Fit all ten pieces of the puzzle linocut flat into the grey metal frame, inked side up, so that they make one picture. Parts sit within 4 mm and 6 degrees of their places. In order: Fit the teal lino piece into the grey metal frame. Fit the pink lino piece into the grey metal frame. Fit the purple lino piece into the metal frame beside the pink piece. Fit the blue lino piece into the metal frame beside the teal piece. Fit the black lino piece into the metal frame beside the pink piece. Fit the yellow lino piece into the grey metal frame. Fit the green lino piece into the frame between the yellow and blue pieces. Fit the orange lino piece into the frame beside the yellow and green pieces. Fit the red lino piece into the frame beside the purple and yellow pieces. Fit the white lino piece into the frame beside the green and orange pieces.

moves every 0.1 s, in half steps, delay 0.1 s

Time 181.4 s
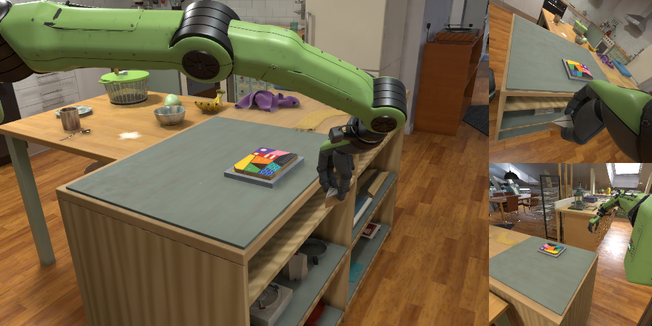C524 R539593434502600501467500594023t515528624i524566625m505565625r490543556e484518407

hold
R498508512504504498500
R499516529509508496500
R500526552517514493500m501495498
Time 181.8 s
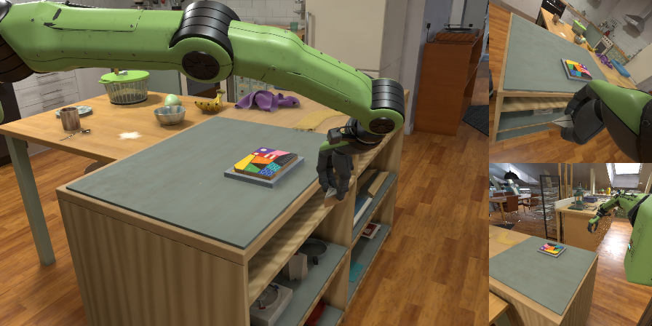C524 R539595437503600504470497595023t515528624i524566625m505565625r490543556e484518406

R498534574524520490500
R494538591528524489500
R490536602530528488500
R487528605530532488500
